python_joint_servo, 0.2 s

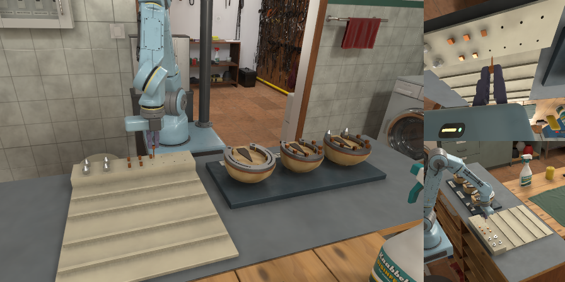R joints 33 12 18 127 -18 49 -25, 406 -112 112, 0 0 -100, 0 100 0, 8. Torso joints 437. Base. Camera 1159 -196 486, -85 30 -44, 31 95 3
arm.servo_j([0.583, 0.205, 0.306, 2.211, -0.319, 0.852, -0.437])
arm.gripper.move(0.008)
torso.move(0.437)
base.move(0.000, 0.000, 0.000)

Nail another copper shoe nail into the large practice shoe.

arm.servo_j([0.514, 0.175, 0.336, 2.147, -0.337, 0.968, -0.389])
arm.gripper.move(0.000)
